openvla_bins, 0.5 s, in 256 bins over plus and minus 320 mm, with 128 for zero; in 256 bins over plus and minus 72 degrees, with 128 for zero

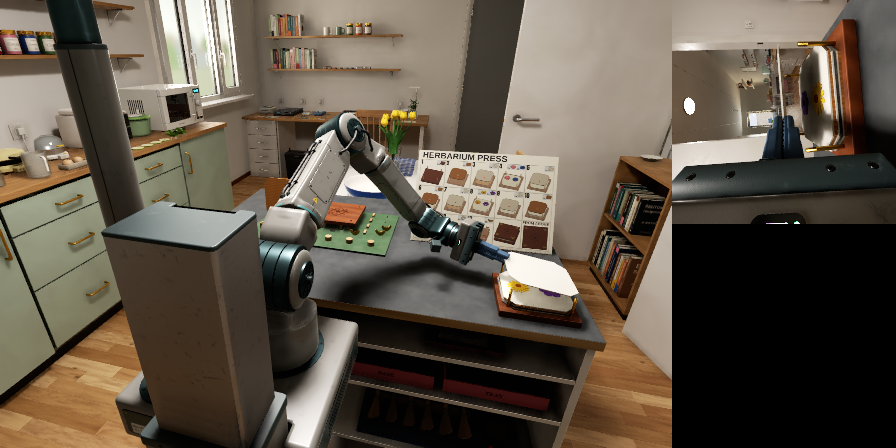R 417 82 932, 76 39 -53, -14 88 44, 1. Base. Camera 560, -1 -91 -42

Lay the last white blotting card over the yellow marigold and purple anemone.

128 137 132 128 128 128 0 128 128 128
